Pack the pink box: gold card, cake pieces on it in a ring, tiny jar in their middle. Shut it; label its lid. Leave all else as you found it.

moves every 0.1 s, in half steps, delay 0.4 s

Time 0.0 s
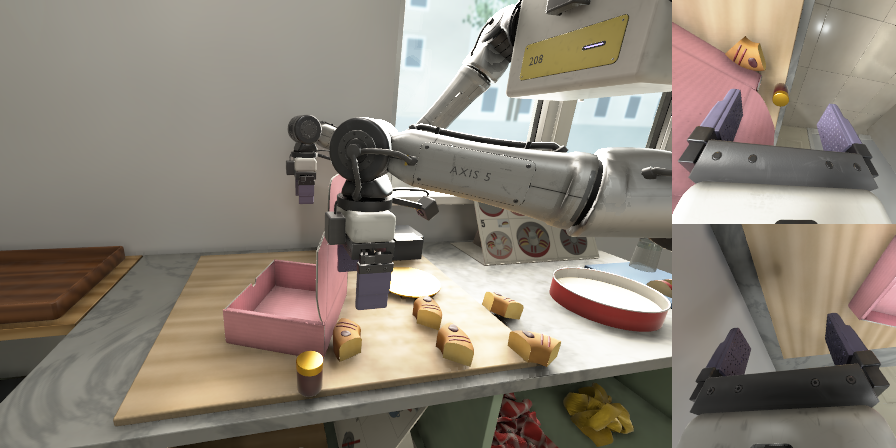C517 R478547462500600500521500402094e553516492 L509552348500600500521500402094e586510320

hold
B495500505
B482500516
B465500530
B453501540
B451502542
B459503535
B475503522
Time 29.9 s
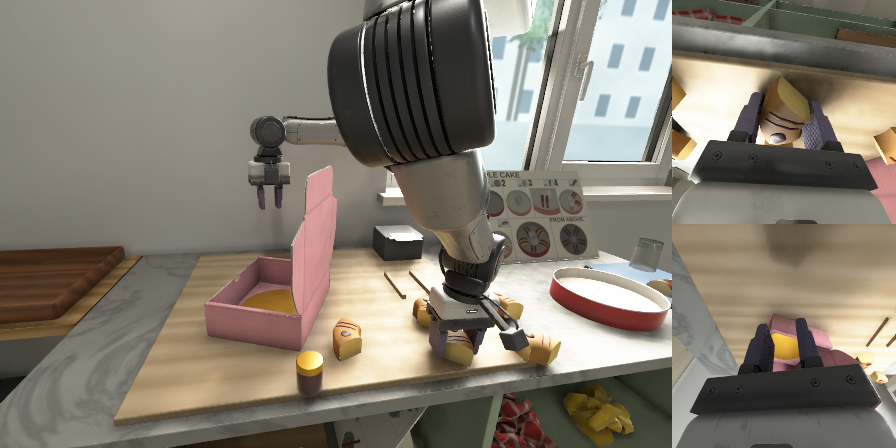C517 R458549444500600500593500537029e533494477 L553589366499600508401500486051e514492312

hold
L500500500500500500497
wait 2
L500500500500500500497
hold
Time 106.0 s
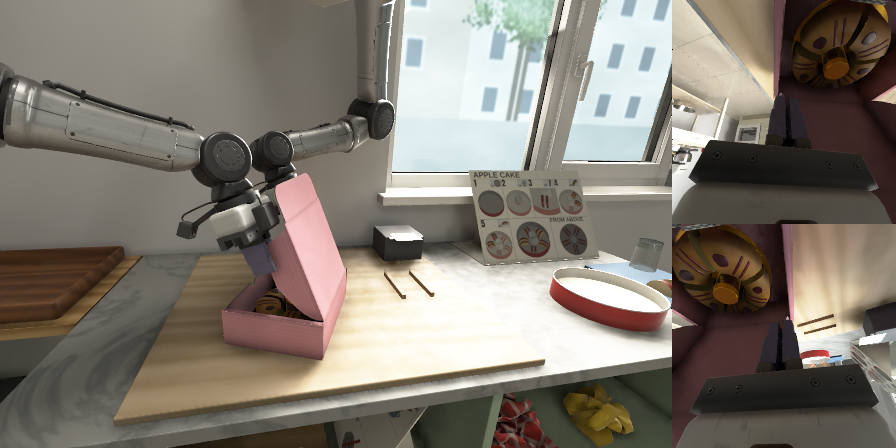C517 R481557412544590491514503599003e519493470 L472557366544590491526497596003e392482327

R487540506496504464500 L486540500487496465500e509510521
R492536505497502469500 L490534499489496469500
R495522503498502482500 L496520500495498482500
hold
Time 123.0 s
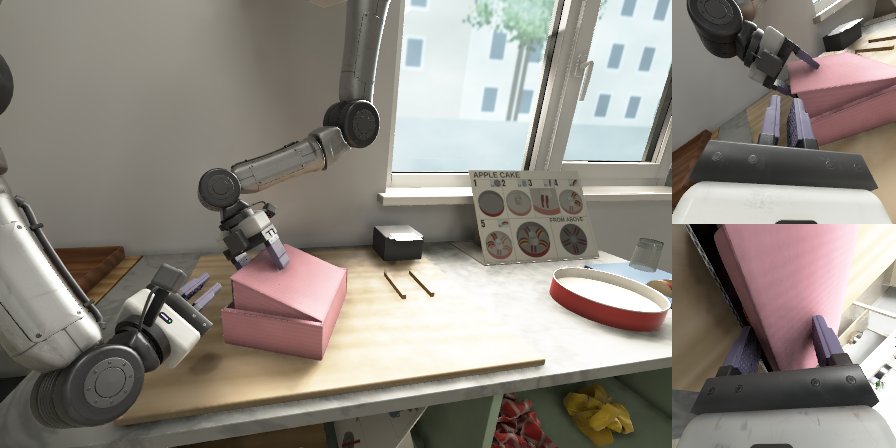C517 R468569391552585490583447483067e507497438 L453559359529489595577562484013e410488324

R491506504503500524500
R492504503505500526500
R489502502505500526515
R488504503505500526500
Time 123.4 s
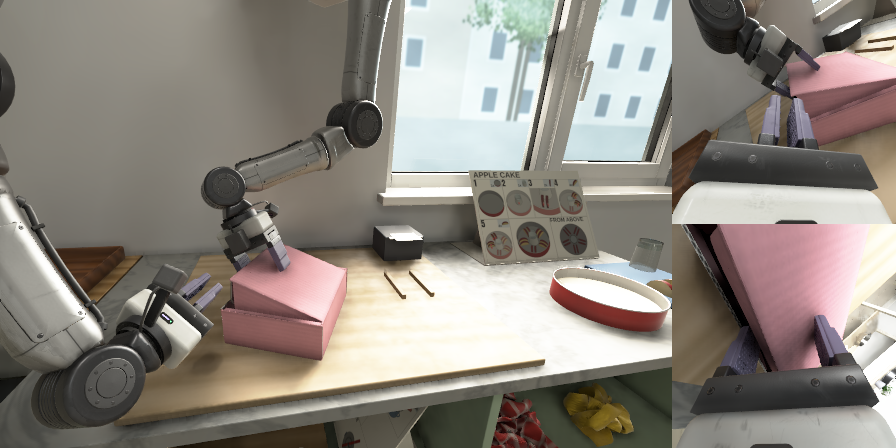C517 R468569391543590492588456482069e510497439 L453559359529489595577562484013e410488324

R486504504505500526500
R486504504505500526500
R488506503505500526500
R491512501505500526500
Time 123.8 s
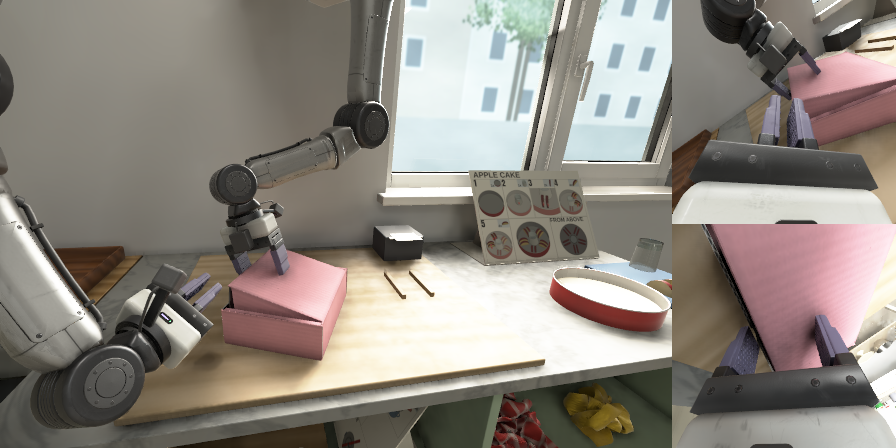C517 R466570392528596494594472481070e515498442 L453559359529489595577562484013e409488324

R494514502506500525500
R496518500505500518500
R497522499502500511500
R498516501
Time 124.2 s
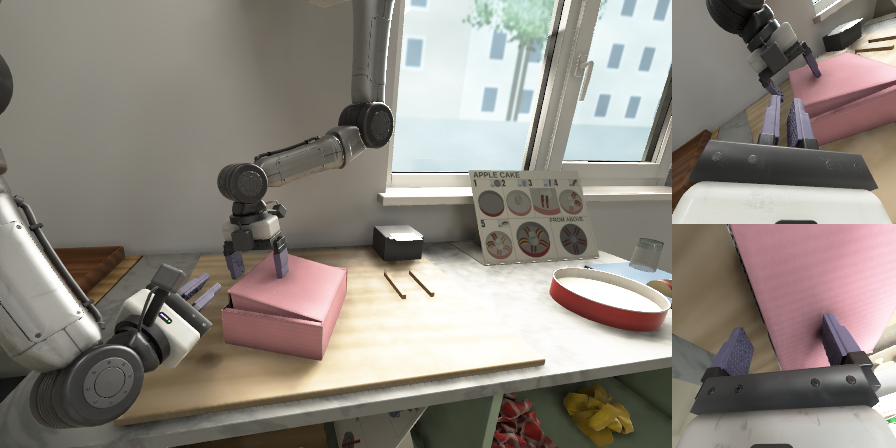C517 R464571392511599498597489480085e518497443 L453559359529489595577562484013e409488324

hold
hold
R498476501
R500448500501500502460
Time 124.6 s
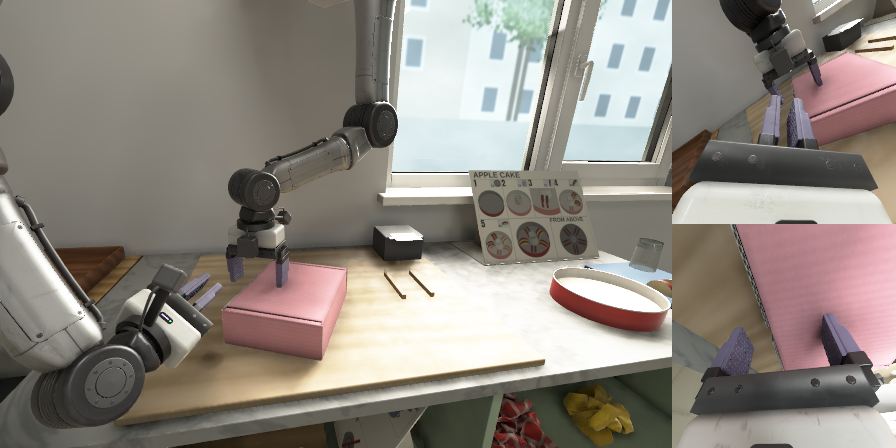C517 R463575392501600500598499480085e519497443 L453559359529489595577562484013e409488324

R508434502501500502460
R520442509504504500460
R535462518514516496460 L499500498
R553482528525528494460 L498498494
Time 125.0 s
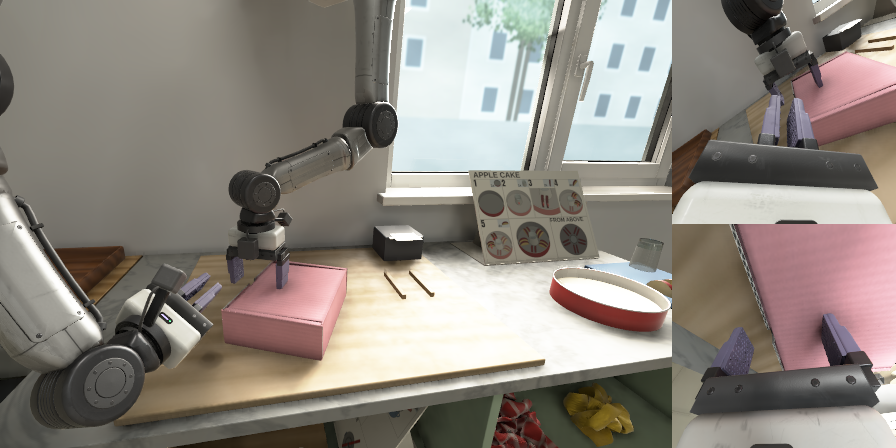C517 R463572392500600500598500480085e520497444 L453559359529489595577562484013e409488324

R581500538535540492467 L498498489
R603508553545548492500 L498498489
R614510560553552497500 L496498491
R617508563557550504500 L495496489e501494487
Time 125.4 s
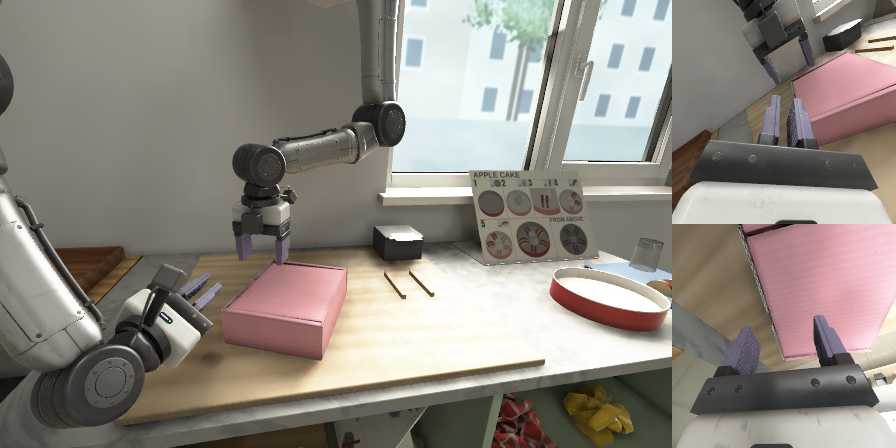C517 R468562395502600506596500473058e527497445 L452559359529489595577562484013e409488324

R618508562560546512500 L495496489e502494485
R617506563561542518500 L498498489e501496490
R613504565561536525500 L496498491
R611504566561530532500 L495496489
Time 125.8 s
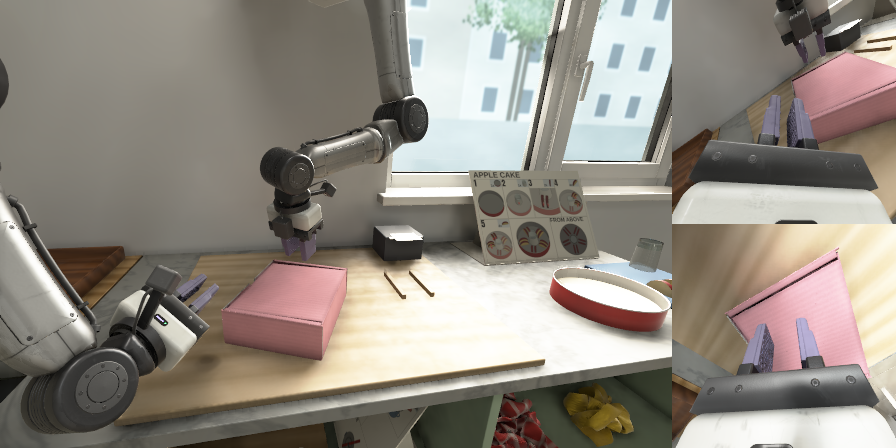C517 R489563406512593535582511444029e542493441 L452558357529489595577562484013e409488322

R611504566560524538500e555474486 L496496486
R610504565558518546500e557468470 L497496488
R610502565554508551500e550470478 L497496488
R607504562547500555500 L495496489
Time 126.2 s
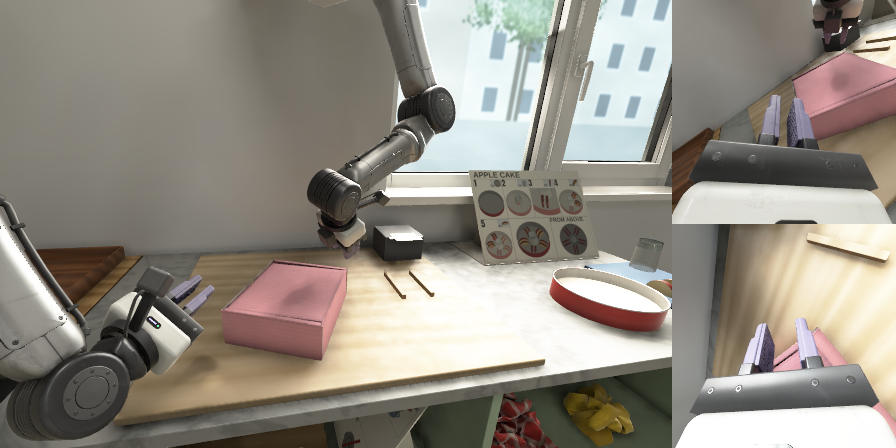C517 R512564419515572567560547436029e554488439 L451558355529489595577562484013e409487320

R600506564539490561500 L495496489
R593508559532484560500 L496496491
R575506547521486548500 L499496491
R551506531513490535500 L498498494
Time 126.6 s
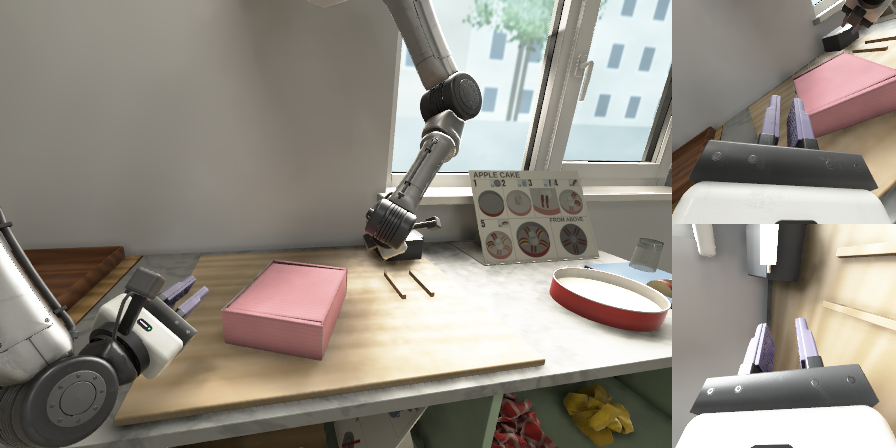C517 R535565432504544590532585458029e564483436 L450557352529489595577562484013e408486319

R525504517507496519500
hold
hold
hold
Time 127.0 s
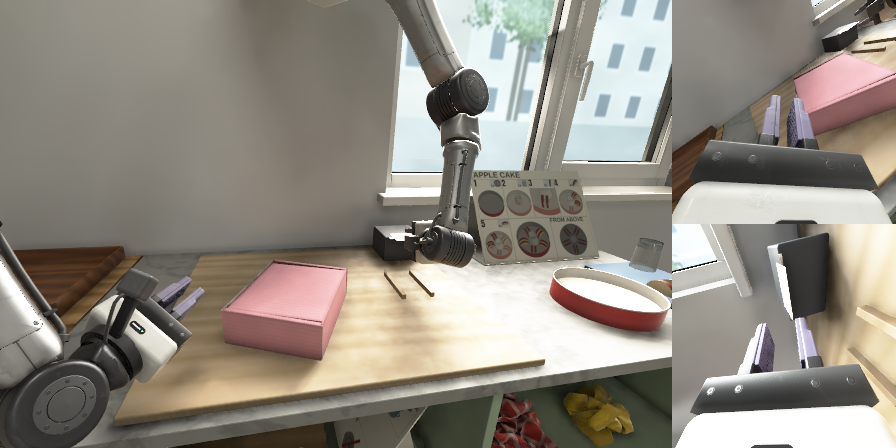C517 R553566443482522596500598478029e564483435 L450556350529489595577562484013e408485318

hold
hold
R497512518
R493524538497498499500
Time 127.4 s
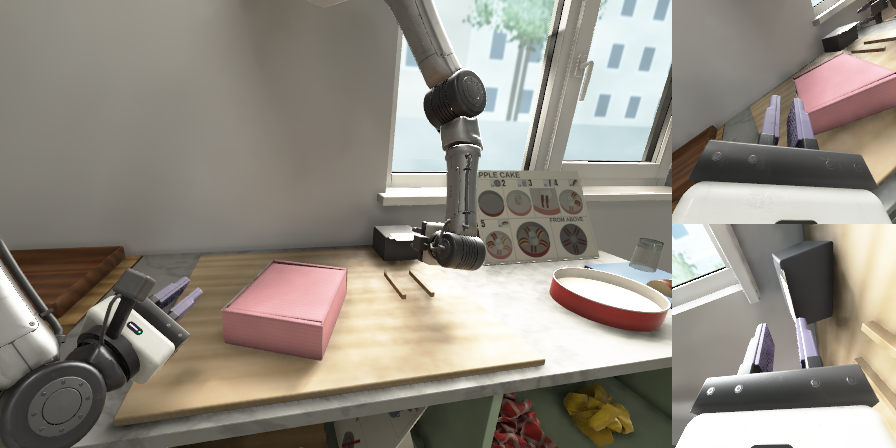C517 R555566445480518596494598480029e563483434 L450556350529489595577562484013e408485318

R488526548 L498500501
R491520546499500498500
R493512538
R493506533
R496502519
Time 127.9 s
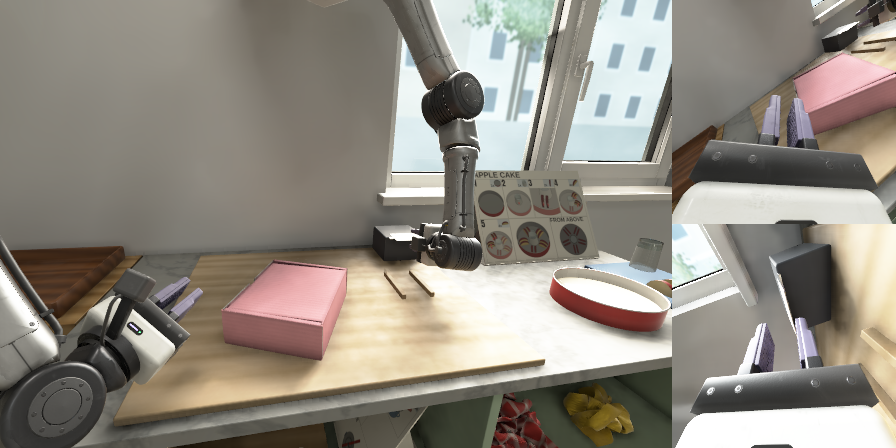C517 R554569449479519596495598479029e561485436 L449556350529489595577562484013e408485318

R498500508
hold
R500500500500500500470
hold
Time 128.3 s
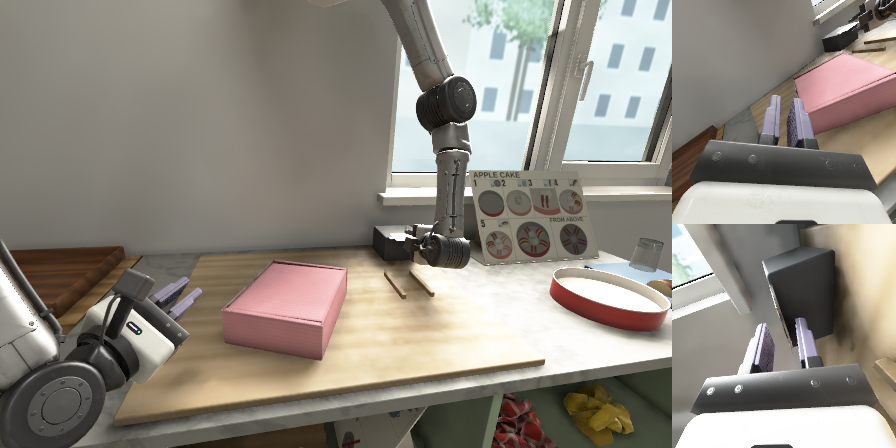C517 R552572457480519596495598479029e560485440 L449556350529489595577562484013e408485318

hold
hold
hold
hold
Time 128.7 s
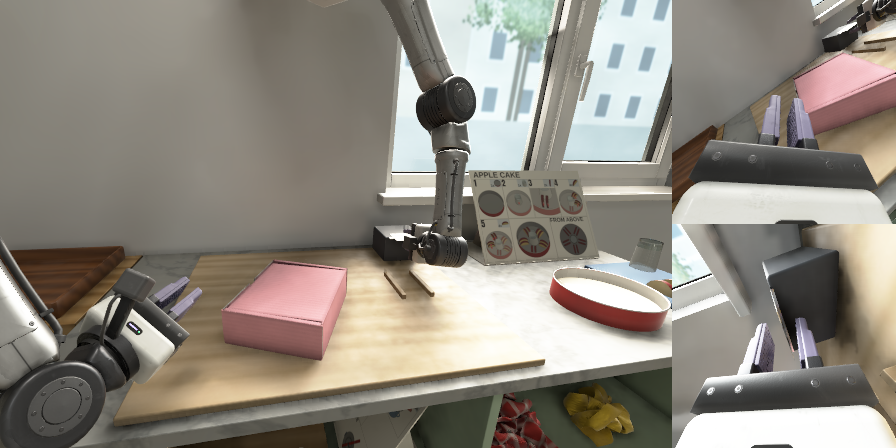C517 R552572457480519596495598479029e560485440 L449556350529489595577562484013e408485318

hold
hold
hold
hold
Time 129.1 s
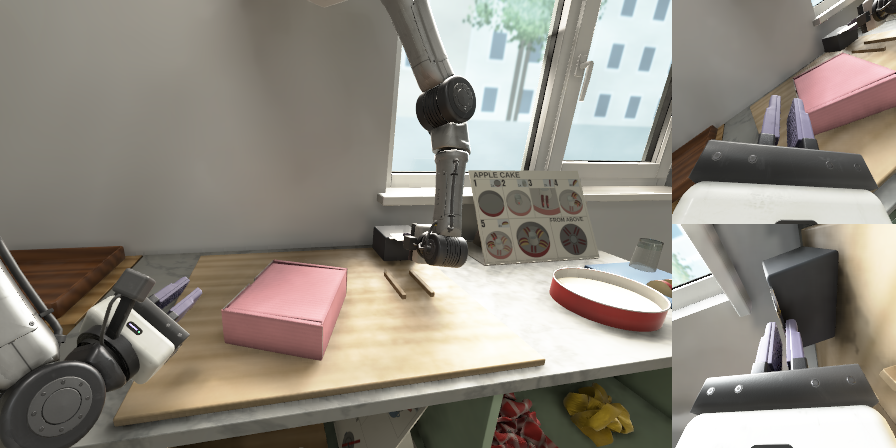C517 R552572457480519596495598479002e560485440 L449556350529489595577562484013e408485318

R500498500499500498500
R502496499501498494500
R502496499503498493500
R503494501503498493500
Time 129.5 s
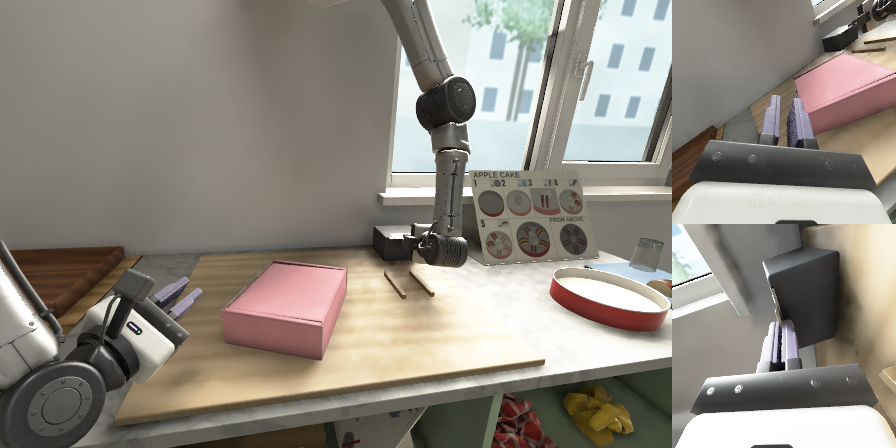C517 R552572457480519596497598480002e560485440 L449556350529489595577562484013e408485318

hold
hold
R497500499
hold
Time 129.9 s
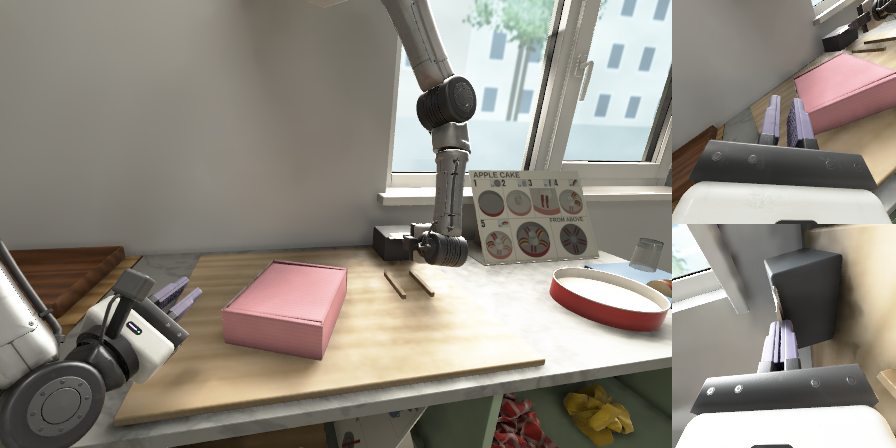C517 R552571457480520596503598481000e561485440 L449556350529489595577562484013e408485318

R499496498
R501480487502500499500
R503462475500502500500
R503458472493514507500
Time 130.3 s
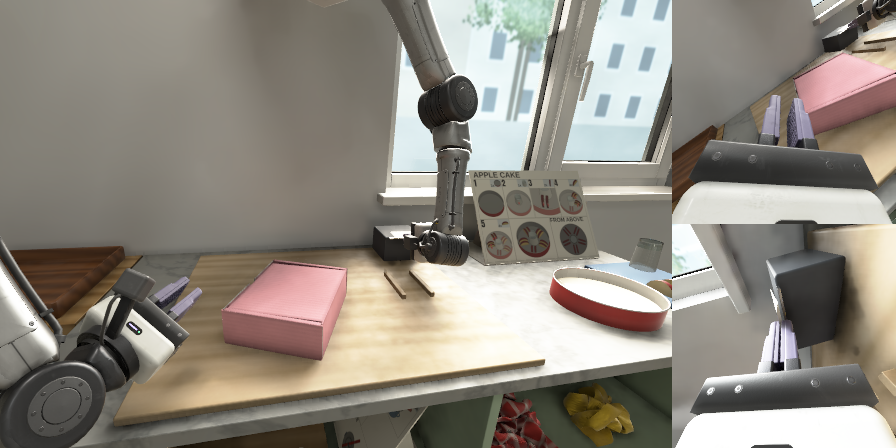C517 R552571457480520596503598481000e562485441 L449556350529489595577562484013e408485318

R500464478483526518500
R496470486476536530500
R496472491471544536500e542466528
R495472489465548539500e541464531
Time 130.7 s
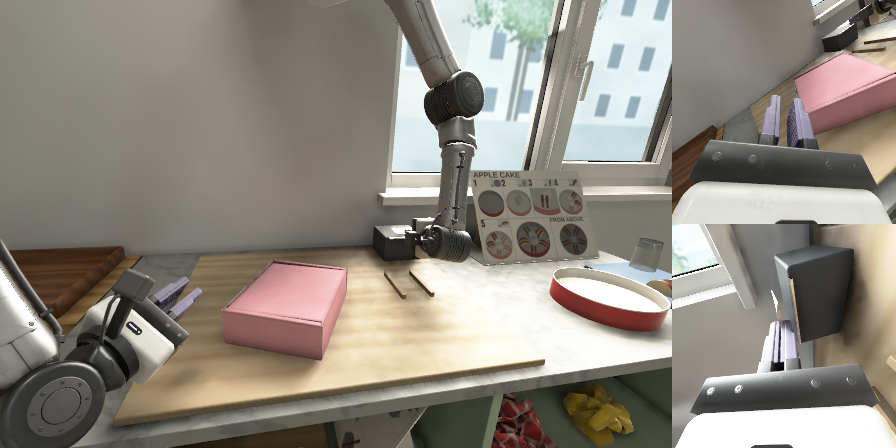C517 R553565453483521596501598479000e568481442 L450556350529489595577562484013e408485318

R492472488462550541500
R491474487464550540500
R489476486467548538500
R484476482469546534500
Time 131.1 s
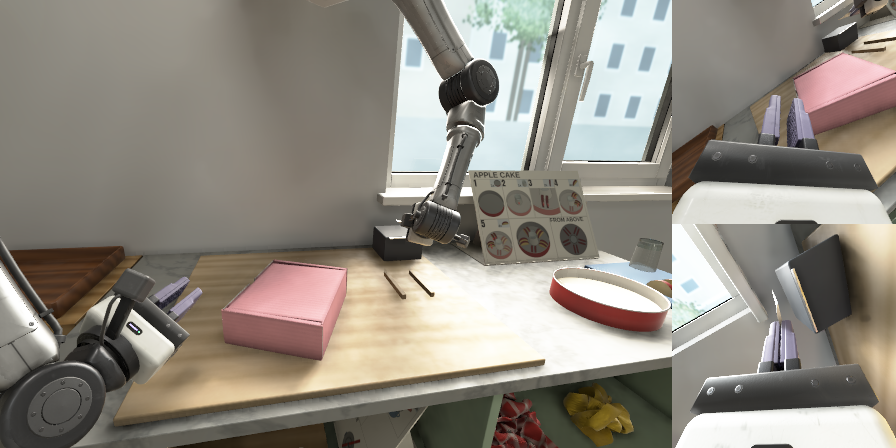C517 R552559451504539592470588464000e576474448 L449556350529489595577562484013e408485318

R479476478467546530500
R470478472465548527500
R458480465463550524500e509486506
R441488452462552519500e496504491
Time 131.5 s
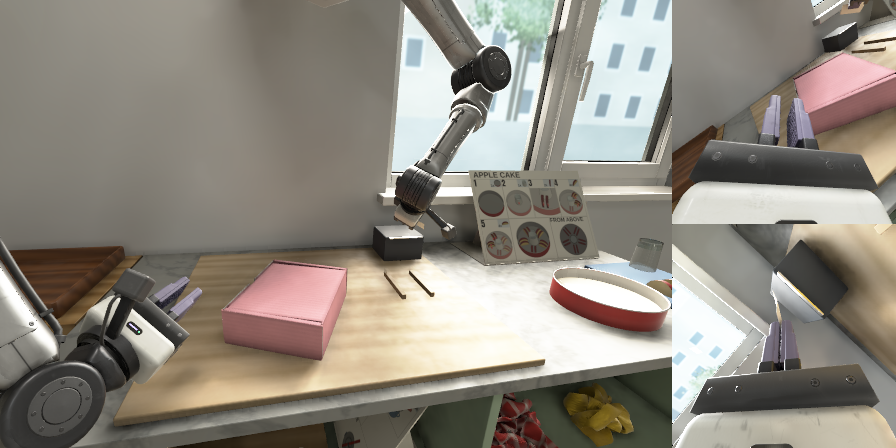C517 R550553447520564575435566461000e584466451 L449556350529489595577562484013e408485318

R426496443462554515500e483524470
R410508430464552507500e463548446
R400518422467548500500e443562430
R394524416473540496500e425570420
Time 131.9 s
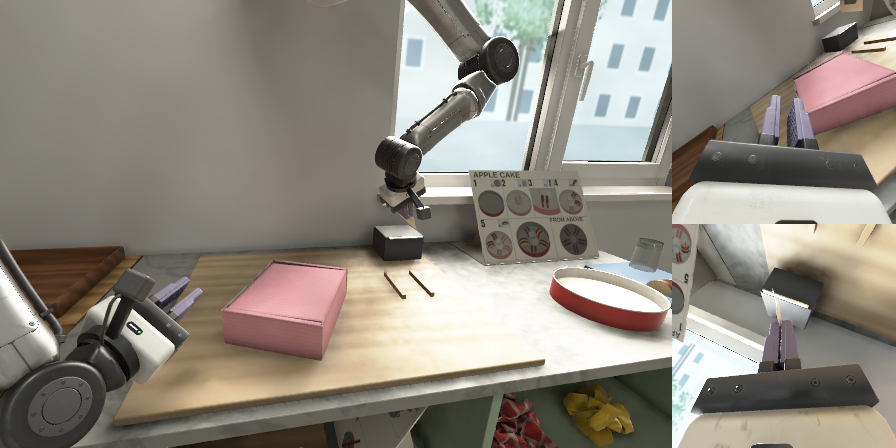C517 R541549440529584546414544474000e586463452 L450556350529489595577562484013e408485318

R398524416478534492500e414568417
R400522414482528487500e404562417
R400518414487524487500e398552418
R399512413491520487500e392542420
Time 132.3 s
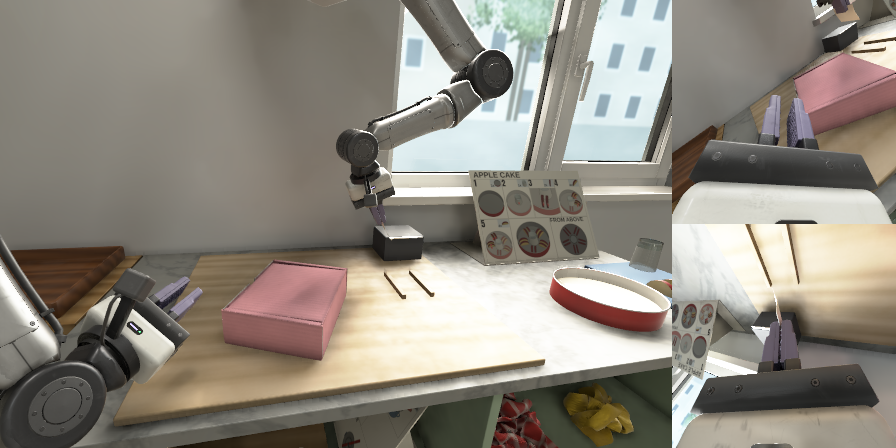C517 R522552425538591514408539496000e575475439 L449556350528489595577562484013e408485318

R401508412493518485500e389532424
R406502413495516484500e391524430
R412498419496514486500e398514437
R433496436498510489500e419506452
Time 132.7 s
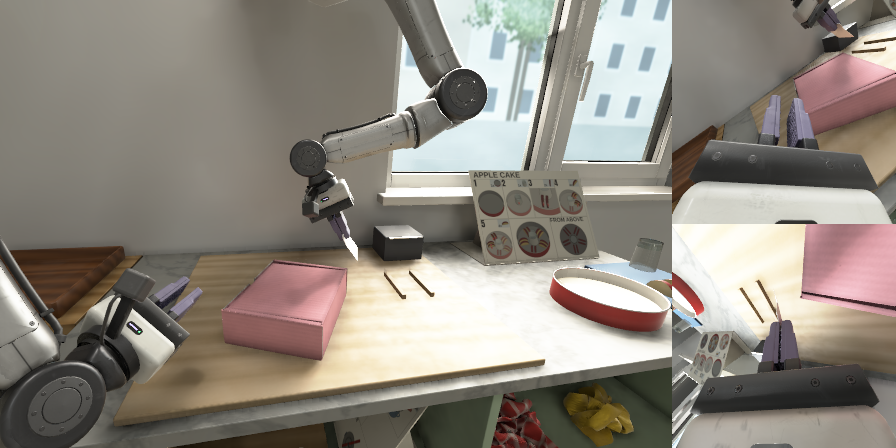C517 R501556407547588498412547508000e554486422 L449556350529489595577562484013e408485318

R453498456498508494500
R478500481
hold
R500500500500500500500
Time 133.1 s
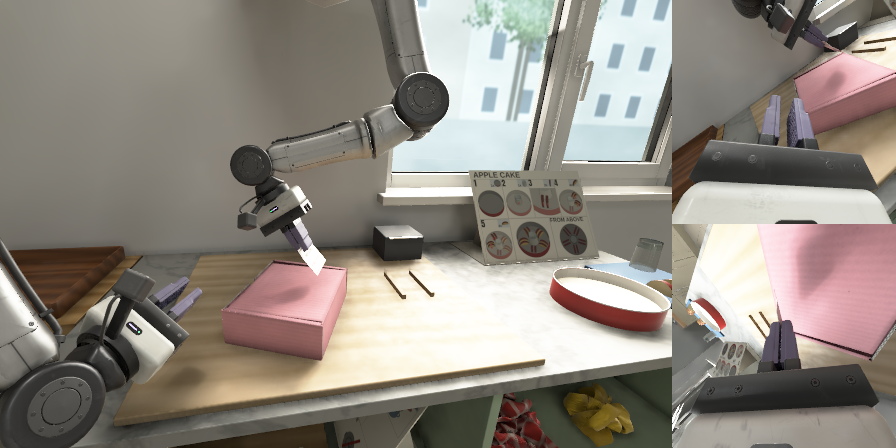C517 R483556391555583490419556515000e533490409 L449556350529489595577562484013e408485318

hold
R500502500
R503520501500500504500
R503538501502500511500
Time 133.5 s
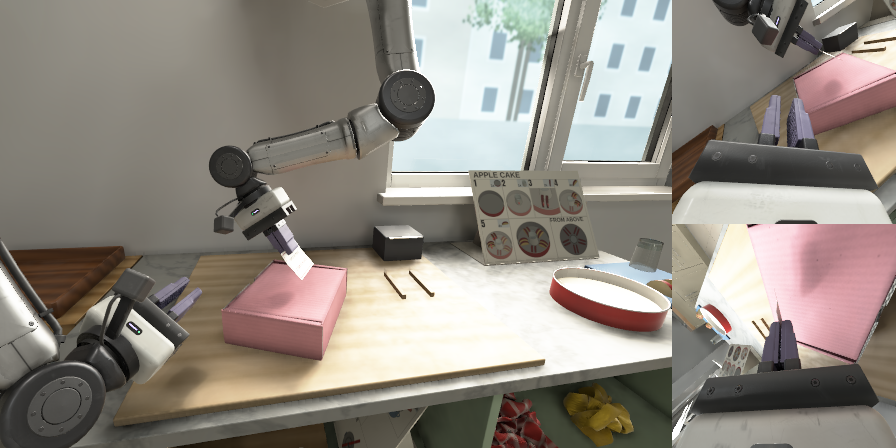C517 R480556388556582489420557517000e530490407 L449556350529489595577562484013e408485318

R503546501503500515500
R498542501503500519500
R496532500507500529500
R496520500508500538500
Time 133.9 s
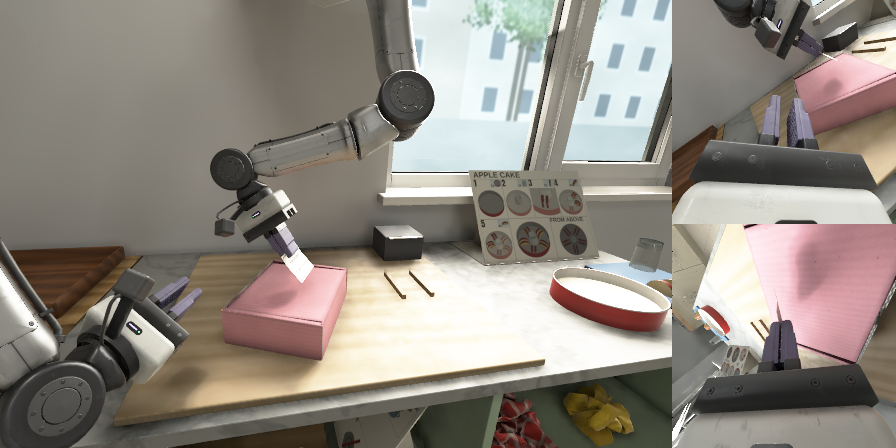C517 R480560388553584489418554517000e530490407 L449556350529489595577562484013e408485318

R497514499508500542500
R496514500509500544500e552492521
R496516500509500544500
R497518502508500542500
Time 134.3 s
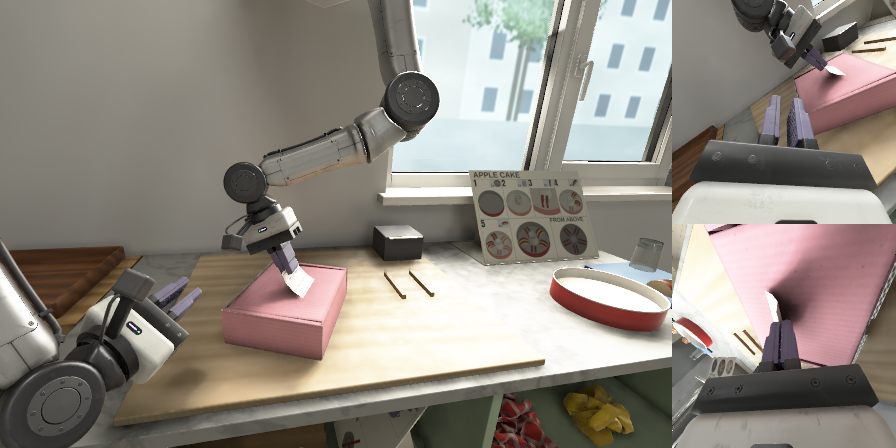C517 R480567388536593493409537519000e535489409 L449556350529489595577562484013e408485318

R500516500507500536500
R500514500506500532526
R500508500503500519500
hold
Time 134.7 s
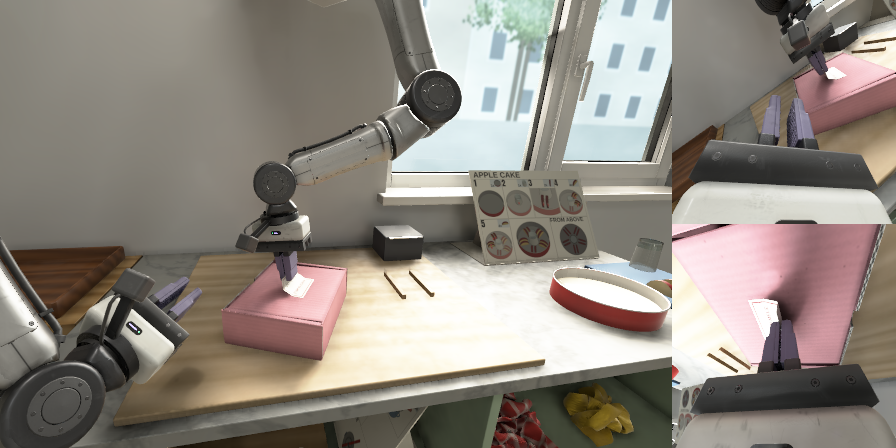C517 R479570388507600499402507520000e545488413 L449556350529489595577562484013e408485318

hold
hold
hold
hold
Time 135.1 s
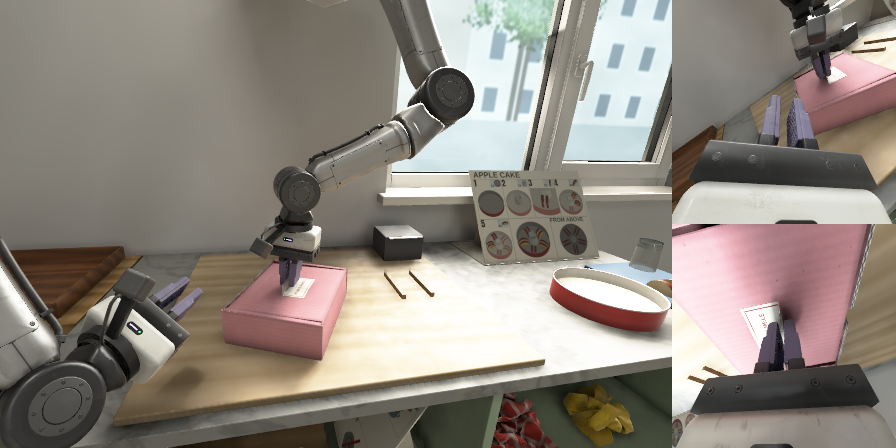C517 R479572388492600501402492520015e549486415 L450556350529489595577562484013e408485318

hold
R500504500
R500510500
R498512501501500502500
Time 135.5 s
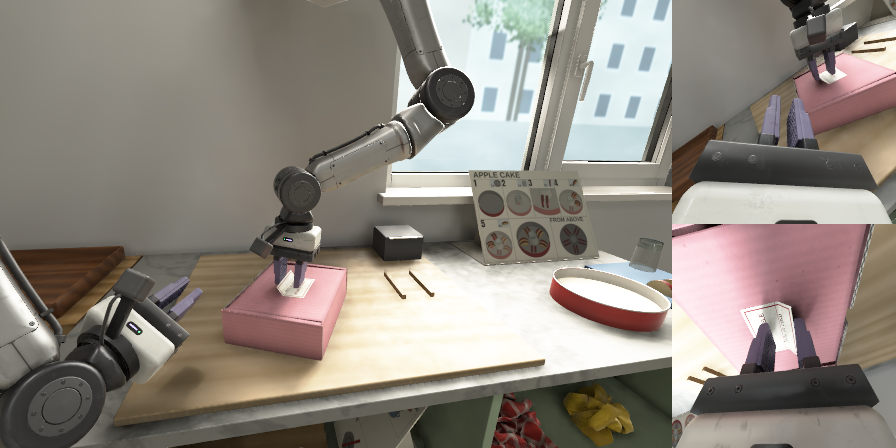C517 R479572388492600501402492520026e549486415 L449556350529489595577562484013e408485318

R498510501
hold
R500502500
R498494501
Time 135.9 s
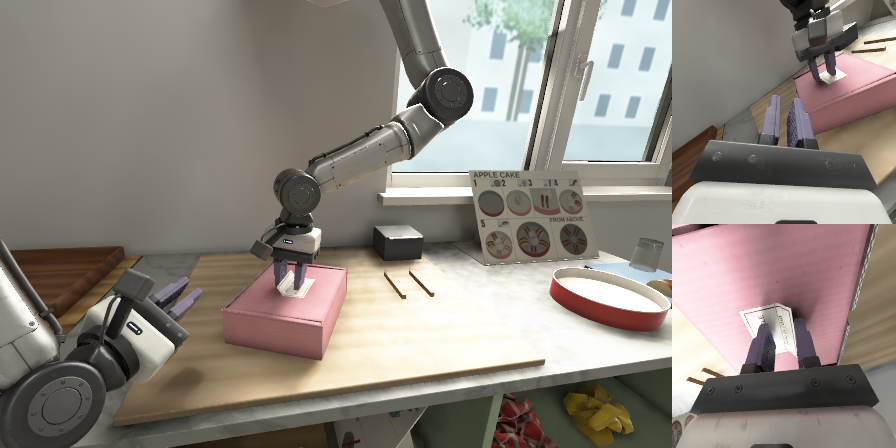C517 R479573389492600502402491520026e548487415 L449556350529489595577562484013e408485318

R492486503
R481484503
R470492505
R468500506
